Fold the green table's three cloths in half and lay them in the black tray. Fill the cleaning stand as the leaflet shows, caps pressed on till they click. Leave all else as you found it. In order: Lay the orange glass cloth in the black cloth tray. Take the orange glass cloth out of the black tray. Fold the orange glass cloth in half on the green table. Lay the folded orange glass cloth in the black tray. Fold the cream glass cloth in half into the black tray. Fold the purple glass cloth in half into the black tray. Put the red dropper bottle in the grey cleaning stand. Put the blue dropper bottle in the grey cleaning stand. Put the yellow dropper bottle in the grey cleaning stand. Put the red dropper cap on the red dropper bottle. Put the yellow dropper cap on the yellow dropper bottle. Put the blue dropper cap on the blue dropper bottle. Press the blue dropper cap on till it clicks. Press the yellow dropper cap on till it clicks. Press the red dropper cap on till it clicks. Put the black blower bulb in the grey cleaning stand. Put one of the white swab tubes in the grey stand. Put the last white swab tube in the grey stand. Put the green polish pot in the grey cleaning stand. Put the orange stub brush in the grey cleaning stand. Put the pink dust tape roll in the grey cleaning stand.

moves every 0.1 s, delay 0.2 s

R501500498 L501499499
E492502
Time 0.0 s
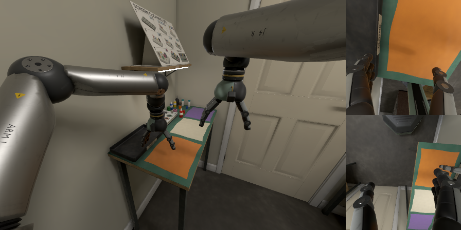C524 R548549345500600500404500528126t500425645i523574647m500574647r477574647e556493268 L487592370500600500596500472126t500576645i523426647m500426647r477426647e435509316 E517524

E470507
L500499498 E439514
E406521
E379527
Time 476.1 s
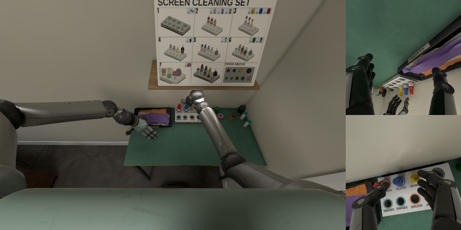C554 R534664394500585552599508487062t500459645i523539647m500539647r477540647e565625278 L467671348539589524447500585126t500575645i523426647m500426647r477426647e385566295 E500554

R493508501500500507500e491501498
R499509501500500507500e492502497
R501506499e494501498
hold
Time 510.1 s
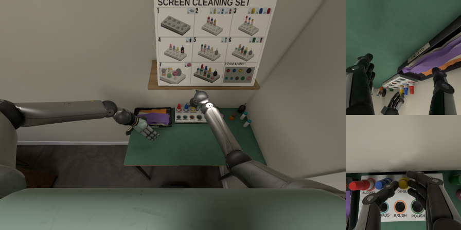C554 R543670397501585552600497504017t500482645i523515647m500517647r477516646e570624279 L467671348539589524447500585126t500575645i523426647m500426647r477426647e385566295 E500554

R501501499t500502500
Rt500501500
Ri500501500r500501500
hold
hold
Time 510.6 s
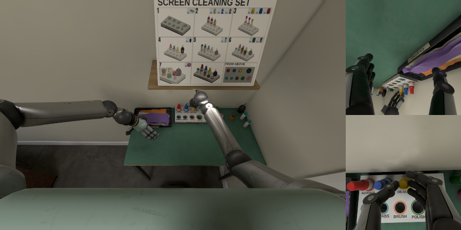C554 R543671397501585552600497504017t500482645i523514646m500517647r477515646e570624279 L467671348539589524447500585126t500575645i523426647m500426647r477426647e385566295 E500554

Rt500501500m500499500
Rt500499500i500499500m500499500r500499500
Ri500499500m500501500r500499500
Rt500499500i500501500r500501500
Rt500499500i500502500m500502500r500502500
Rt500498500
Rt500495500i500506500m500505500r500505500
Rt500495500i500507500r500506500
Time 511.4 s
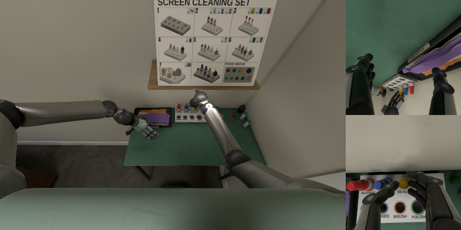C554 R543671397501585552600497504020t500481645i523516647m500519647r477517646e570624279 L467671348539589524447500585126t500575645i523426647m500426647r477426647e385566295 E500554

hold
hold
hold
Rt500499500
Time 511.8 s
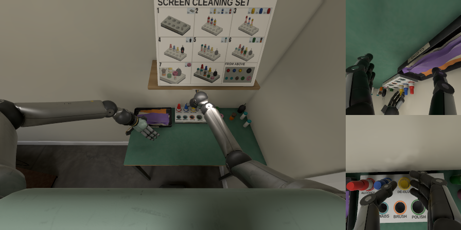C554 R543671397501585552600497504029t500476645i523523647m500523647r477522646e570624279 L467671348539589524447500585126t500575645i523426647m500426647r477426647e385566295 E500554

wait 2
R501492495
R501484490
R503483487502501500500
R505485486503502500500
R513491485503503500500
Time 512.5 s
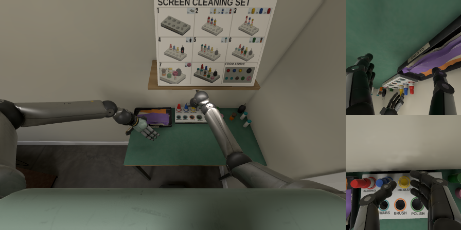C554 R543668395501585552600497504030t500475645i523523647m500523647r477523646e570625277 L467671348539589524447500585126t500575645i523426647m500426647r477426647e385566295 E500554

R521495484503505501500
R533497484503508501500e517505482
R541497486503510501500e519503484
R546498489502513501500e519501488
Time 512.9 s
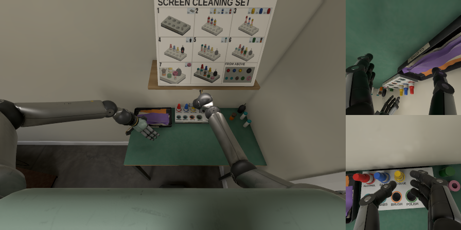C554 R549664389503583556600497499030t500475645i523523647m500523647r477523646e575628270 L467671348539589524447500585126t500575645i523426647m500426647r477426647e385566295 E500554

R546499493501515501500e516499494
R548498496501516500500e516497498
R548499497500515500500e515496500
R549499499500515500500
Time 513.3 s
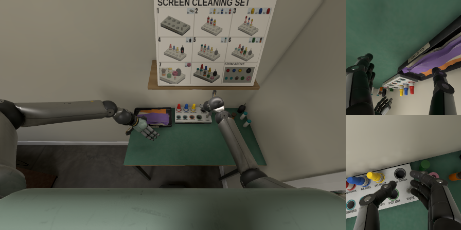C554 R568663384513581557598499480030t500475645i523523647m500523647r477523646e583629264 L467671348539589524447500585126t500575645i523426647m500426647r477426647e385566295 E500554

R549498502501515500500
R548497504501514500500
R547498506500514500500
R546497508500513500500
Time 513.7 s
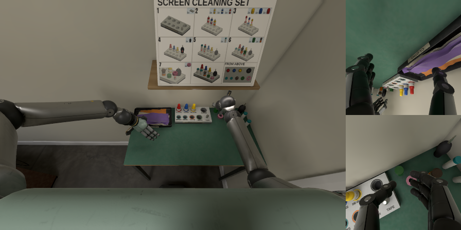C554 R590663384525581553591500458030t500475645i523523647m500523647r477523646e589627264 L467671348539589524447500585126t500575645i523426647m500426647r477426647e385566295 E500554

R545496509500512500500
R542497510500511500500
R538497510500510500500e509486520
R528497508500508499500
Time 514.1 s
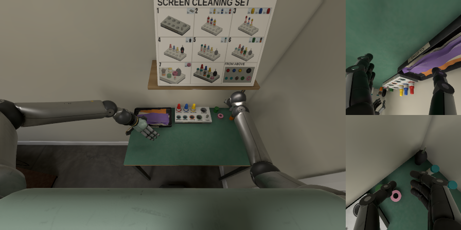C554 R610662388534581547580500441030t500475645i523523647m500523647r477523646e592624270 L467671348539589524447500585126t500575645i523426647m500426647r477426647e385566295 E500554

R520498506500505499500
R513501504500503500500
R511503504
R514507505500502500500
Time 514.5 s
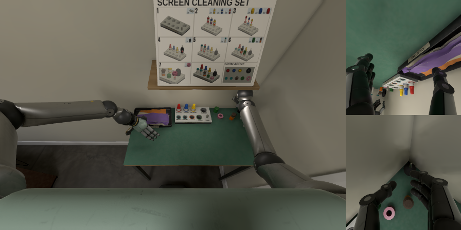C554 R624662392540581542573500431030t500475645i523523647m500523647r477523646e595619277 L467671348539589524447500585126t500575645i523426647m500426647r477426647e385566295 E500554

R518509506
R515507506500501500500
R510504503500501501500
R505501500
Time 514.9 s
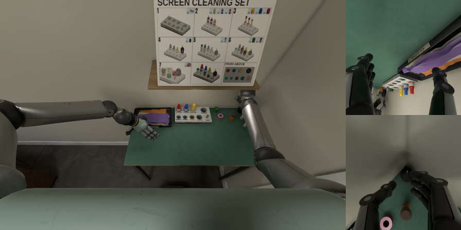C554 R630665395541582541571500429030t500475645i523523647m500523647r477523646e595616281 L467671348539589524447500585126t500575645i523426647m500426647r477426647e385566295 E500554

hold
hold
hold
hold
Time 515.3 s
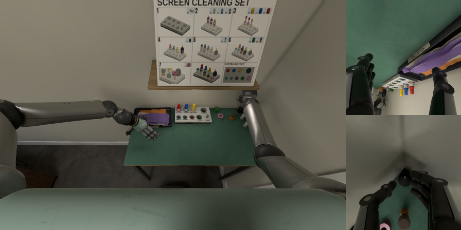C554 R633666396541582540570500429030t500475645i523523647m500523647r477523646e595615283 L467671348539589524447500585126t500575645i523426647m500426647r477426647e385566295 E500554

hold
hold
R499499499
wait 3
R502502500t500503500i500497500m500496500r500497500
R504505501t500504499i500498500m500497499r500499500
